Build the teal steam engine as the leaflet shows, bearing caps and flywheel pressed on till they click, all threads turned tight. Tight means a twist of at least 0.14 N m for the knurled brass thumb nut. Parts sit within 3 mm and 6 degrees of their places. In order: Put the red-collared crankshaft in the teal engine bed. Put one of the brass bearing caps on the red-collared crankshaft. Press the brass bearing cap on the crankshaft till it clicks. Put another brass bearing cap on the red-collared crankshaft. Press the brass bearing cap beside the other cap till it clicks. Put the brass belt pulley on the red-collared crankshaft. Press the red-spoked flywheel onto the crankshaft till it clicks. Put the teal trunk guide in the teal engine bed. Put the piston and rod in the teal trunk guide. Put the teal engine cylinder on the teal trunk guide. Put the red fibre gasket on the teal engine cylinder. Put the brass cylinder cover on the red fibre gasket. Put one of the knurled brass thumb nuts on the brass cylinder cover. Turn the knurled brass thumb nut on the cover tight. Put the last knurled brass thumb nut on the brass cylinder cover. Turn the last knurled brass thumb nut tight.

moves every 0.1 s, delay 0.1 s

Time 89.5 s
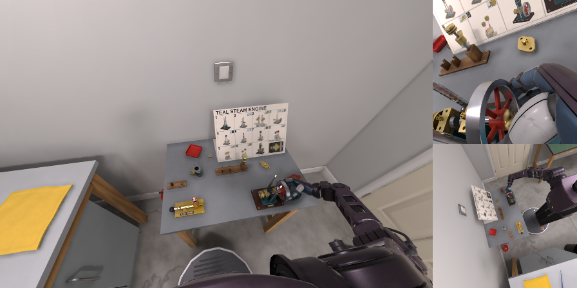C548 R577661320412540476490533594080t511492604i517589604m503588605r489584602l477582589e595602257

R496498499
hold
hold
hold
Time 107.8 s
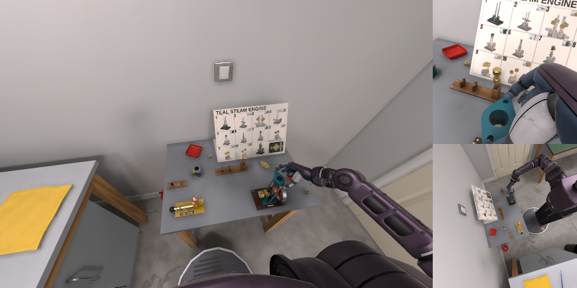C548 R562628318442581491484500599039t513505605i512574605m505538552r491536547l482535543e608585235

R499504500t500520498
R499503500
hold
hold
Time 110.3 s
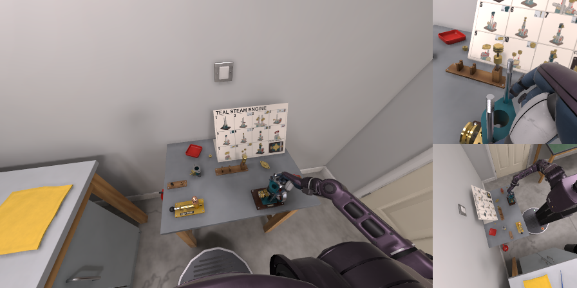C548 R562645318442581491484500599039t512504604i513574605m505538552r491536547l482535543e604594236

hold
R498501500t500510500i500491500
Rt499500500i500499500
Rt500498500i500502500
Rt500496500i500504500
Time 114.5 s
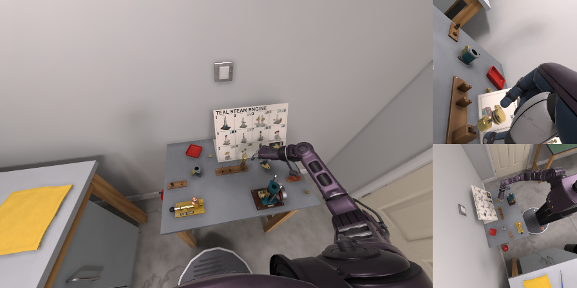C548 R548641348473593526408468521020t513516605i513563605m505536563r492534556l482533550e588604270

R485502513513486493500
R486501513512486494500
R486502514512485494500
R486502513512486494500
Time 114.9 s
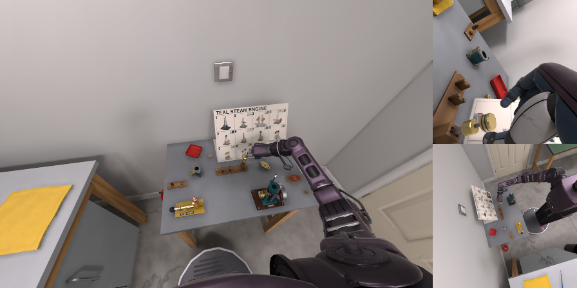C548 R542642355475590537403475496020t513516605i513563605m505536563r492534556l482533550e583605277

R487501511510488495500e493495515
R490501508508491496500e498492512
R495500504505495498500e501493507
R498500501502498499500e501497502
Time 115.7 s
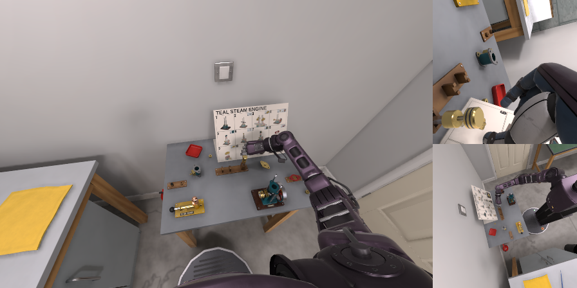C548 R537643360474585546405485474020t513516605i513563605m505536563r492534556l482533550e580602284

R499513496
R499517497
R499515498
R499509499
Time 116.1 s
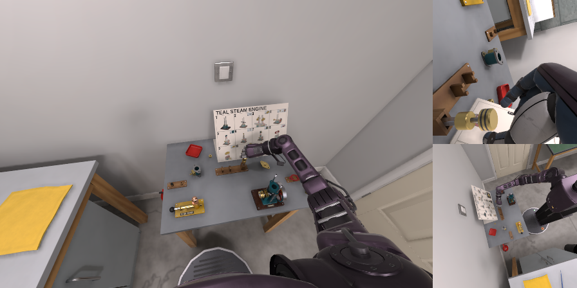C548 R537648359474585546405485474020t513516605i513563605m505536563r492534556l482533550e578604283

hold
hold
Rt500506500i500495500
hold
Ri500495500
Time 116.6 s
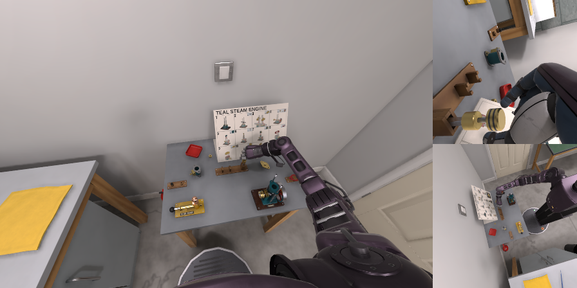C548 R537649359474585546405485474019t513517605i513562605m505536563r492534556l482533550e577604283

Rt500505500i500495500
R499500499t500505500i500495500
Rt500500499i500497500
Rt501506498i501494498m500500499r500500499
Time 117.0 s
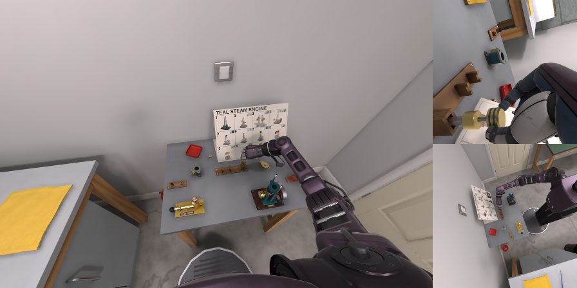C548 R537649359474585546405485474011t512523605i513557606m505536563r492534556l482533550e577604283

Rt502513496i502487496m500500497r500500497l500500498
R499499499t502519494i502483494
R499495499m500500497l501500498
R500490499m500500497r500500498l501500498
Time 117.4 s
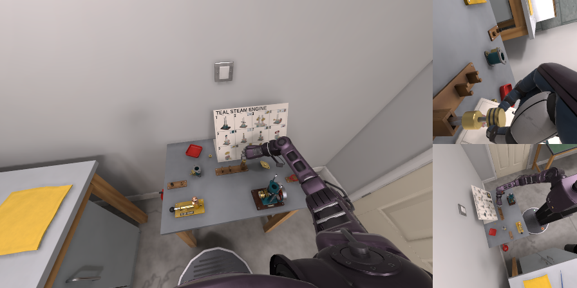C548 R537649359474585545405485474009t513524604i513555605m505536560r492534553l482533548e577604283

R500486500r500500498
R499486499m500500497r500500498l500500498
R499486499
R499486499m500500497r500500498l500500498
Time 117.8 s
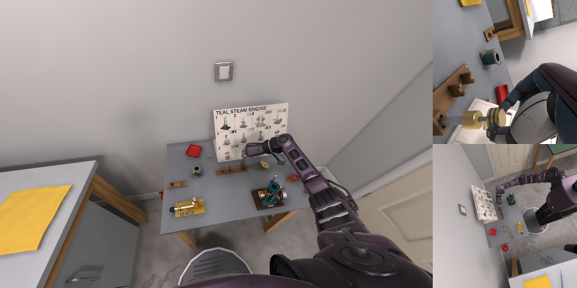C548 R537645359474585546405485474009t513524604i513555605m505537557r492533551l482533546e579603283

R499486499
R499487499
Rm500501498r500501498l500501499
R499496499
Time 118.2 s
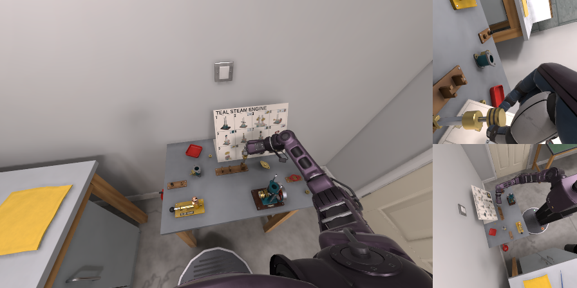C548 R537640359474585546405485474009t513524604i513555605m505537554r492533549l482533545e581602283

hold
hold
Rt501517495r499501499l500501499
hold
hold
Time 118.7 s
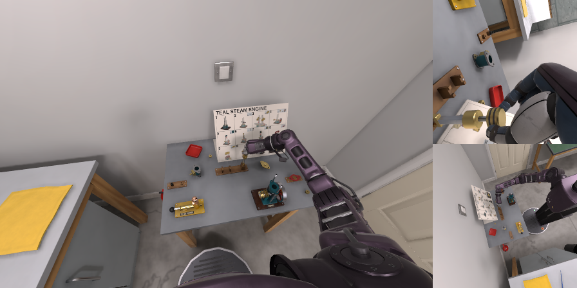C548 R537639359474585546405485474009t513524604i513555605m505538553r492535547l482535543e581602283

hold
R500499498
hold
hold
hold
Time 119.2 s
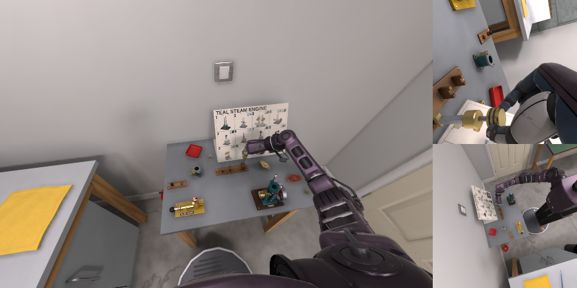C548 R537639359474585546405485474009t513524604i513555605m505538553r491535547l482535543e581602283

R509494493
R520488485
R532481475500501499500
R539476469e542475471
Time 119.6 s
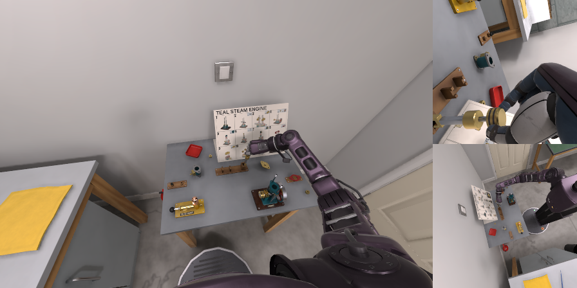C548 R541637356474585546405485474009t513524604i513555605m505538553r491535547l482535543e585601280

R540472465500500499500e545467468
R536469464e540464466
R530466462500500499500
R525462460e531461460
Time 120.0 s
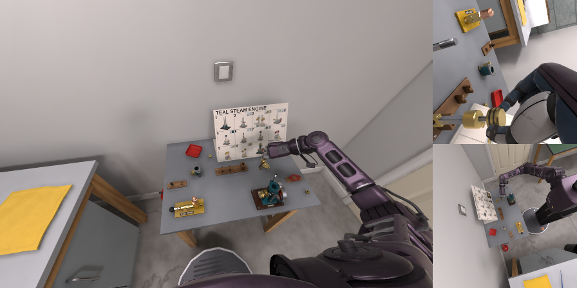C548 R556627343476585546404486475009t513524604i513555605m505538553r491535547l482535543e601589267

R519460459t500517494i503483494r500501500e523468461
R515460459e514481461
R504462461499500499500e507494464
R493470465e502501471
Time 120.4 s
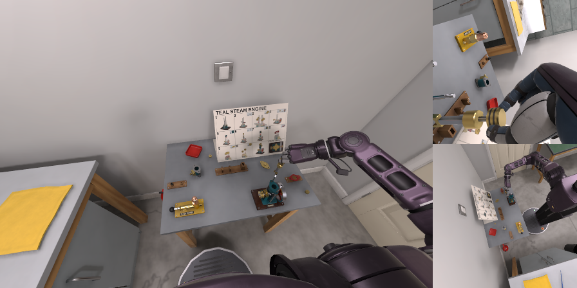C548 R565611327477585547404487475009t513524604i513555605m505538553r491536547l482535543e611577251

R487496477500500499500e500504481
R488523489e498506490
R493534497
R497529500
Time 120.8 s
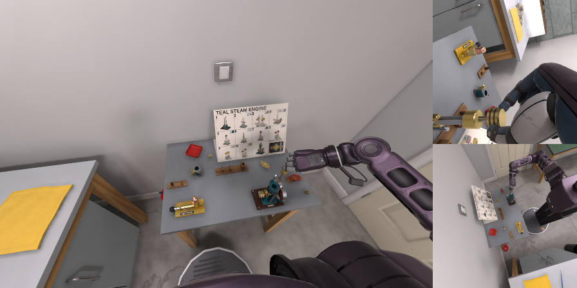C548 R562608318478586547404489475009t512524604i513555605m505538553r491536547l482535543e611578243

R499517500
hold
hold
hold
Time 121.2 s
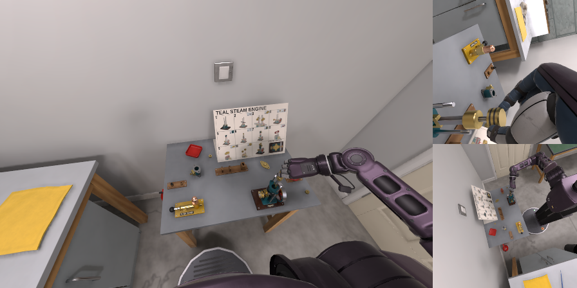C548 R562617317478586547404488475009t512524604i513555605m505538553r491536547l482535543e610580242

hold
hold
R499499501
hold
hold
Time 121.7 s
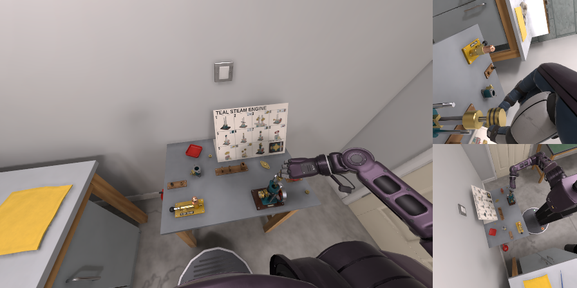C548 R562617317478586547404488475009t512524604i513555605m505538553r491536547l482535543e610580242

hold
R499500499499500500500
R499500499498499500500
hold
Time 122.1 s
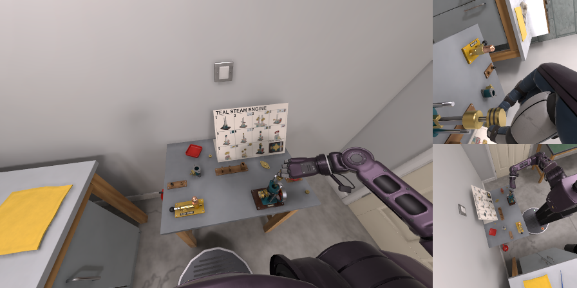C548 R562617317478586546404488476009t512524604i513555605m505538553r491536547l482535543e610580242

hold
R499503499500500501500
R499506499
R499507499500501501500
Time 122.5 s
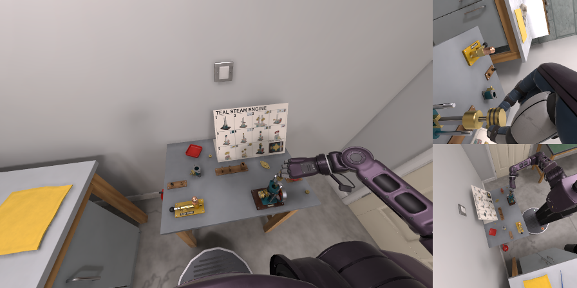C548 R562617317477586545404487475009t512524604i513555605m505538553r491536547l482535543e610580243

R499505500
R499504500
R499504500
hold
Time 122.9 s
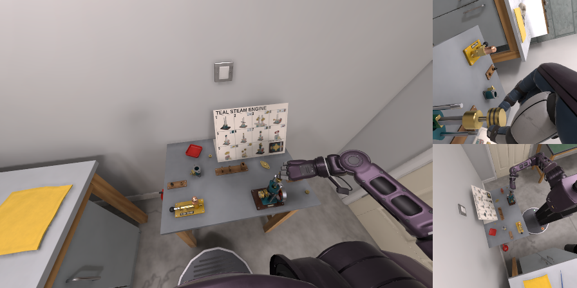C548 R562620317476586545404486476009t512524604i513555605m505538553r491536547l482535543e610581242

hold
hold
R498506500
R498514500
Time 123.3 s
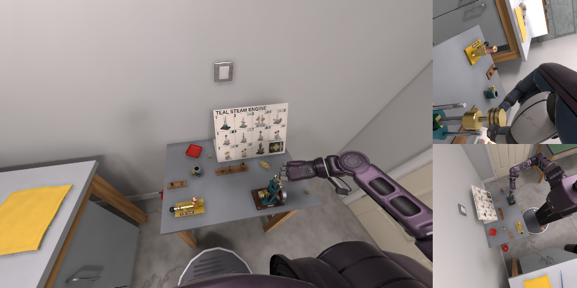C548 R562621317476586545404486476009t512524604i513555605m505538553r491536547l482535543e610582242

R499518500
R499518500e498505500
R499518500e498505501
R499518500e497506501
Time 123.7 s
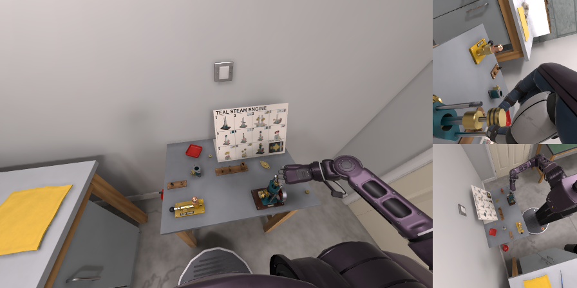C548 R561627317476586545404486476009t512524604i513555605m505538553r491536547l482535543e609584242

R499519499e496508500
R499518500
R499517500
R499516500
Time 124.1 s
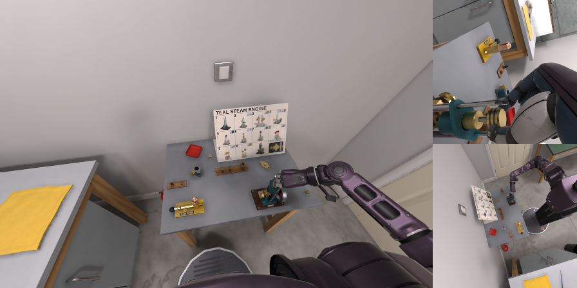C548 R561635317476586545404486476009t512524604i513555605m505538553r491536547l482535543e607587243

R499512500
R499508499
hold
hold
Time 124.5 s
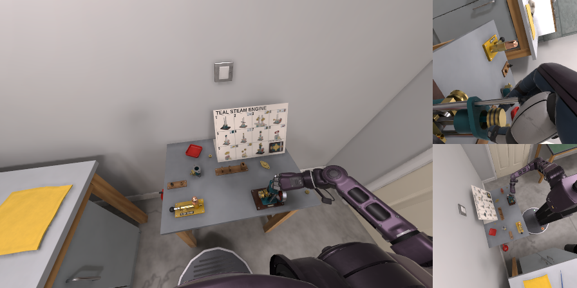C548 R561640317476586545404486476009t512524604i513555605m505538553r491536547l482535543e606590243

R499501500
Rt503517495
hold
Rt501509498i501491498
Rt499500500i500499500
Rt500498500i500502500
Rt500496500i500504500
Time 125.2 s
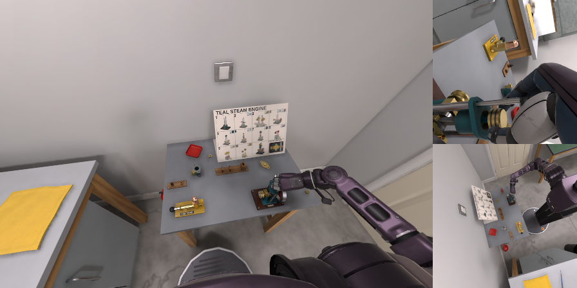C548 R562640317476586545404486476011t511523604i512556605m505538553r491536547l482535543e606590243

hold
hold
Rt501498500m500499504r500500501l500499502
Ri500501500m500499506r500498505l501498503
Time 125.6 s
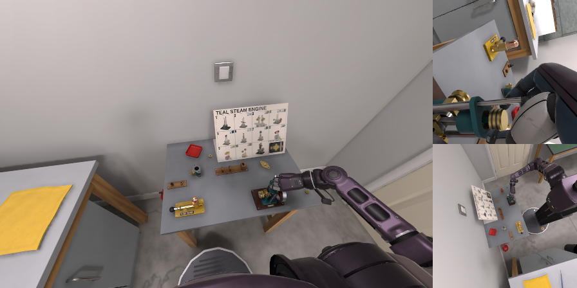C548 R562641317476586545404486476016t511520604i512559605m505537553r491536547l482535543e606590243

R498494500t501499500m500499507r500499504l500498505
R499484500t501499500m500500505l500499503
R499476500m500500502r500500502
R499473500m500500502l501500501
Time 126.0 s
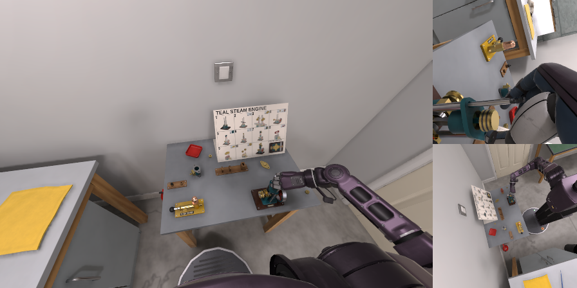C548 R562637317476586545404486476017t512518604i512560605m505536560r491535552l482533547e607589242

R499472500r500500502
R499473500l501500501e506486500
R499479500r500500502l500500502
R498489500
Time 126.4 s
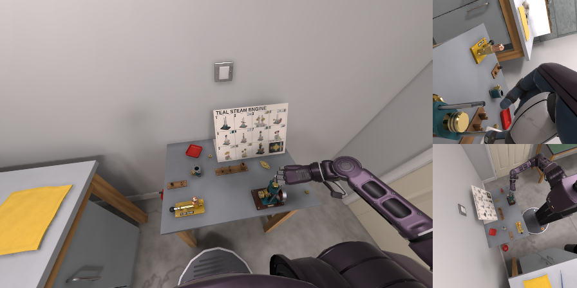C548 R562626317477586545404487476017t512518604i512560605m505536562r491535553l482533549e609584242

hold
Rr500499501
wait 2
Rt500497501i501504501m500500504
Rt500488502i502513502m499504519
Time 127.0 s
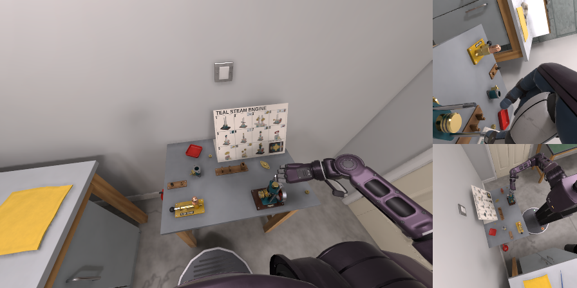C548 R561624317476586545404486476017t512518604i513561605m505536562r492534555l482533550e610582242

Rt500479501i504521501m498523537
Rt500476498i505521499m499542537
Rt501483497i506516497m500543524
Rm502531507
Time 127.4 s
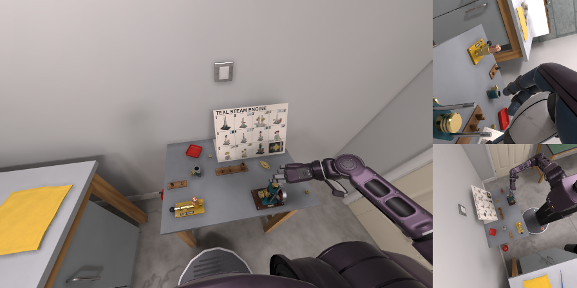C548 R561624317476586545404486476065t512496605i517583606m504564603r492533555l482533550e610582242

Ri502504499m501518501
hold
Rt500499500
R499499500
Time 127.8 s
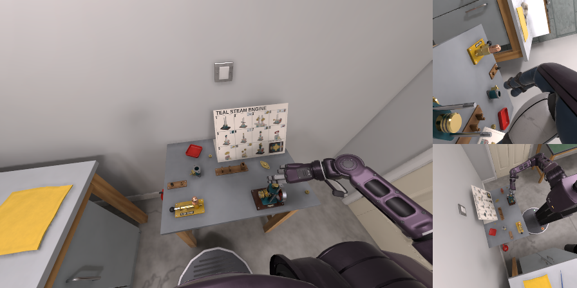C548 R561624317476586545404486476080t513490603i520589604m505589606r492533555l482533550e610582242

R499494500e500495500
R499486500e500487500
R499478500e500479500
R499474500e500476500
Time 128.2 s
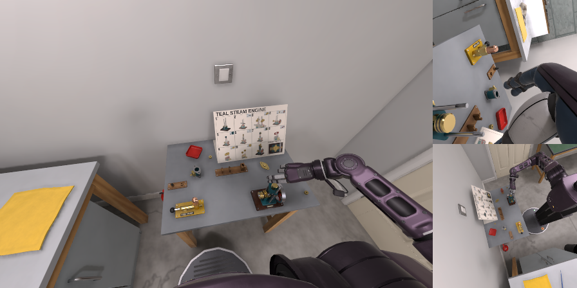C548 R561624317476586545404486476080t513489603i520589604m505590606r492533555l482533550e610583242

R499474500e500475500
R499477500e500476500
R499484500e500482500
Re500491500
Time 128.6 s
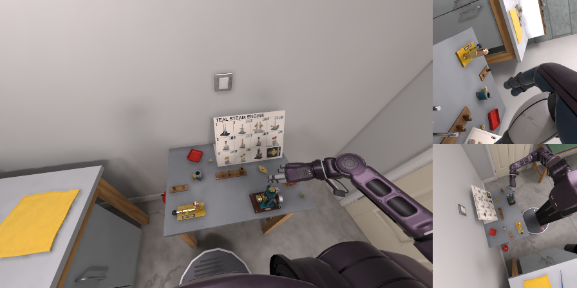C548 R562624317476586545404486476080t513489603i520589604m505590606r492533555l482533550e610583242

hold
hold
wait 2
B500501501
B502506509
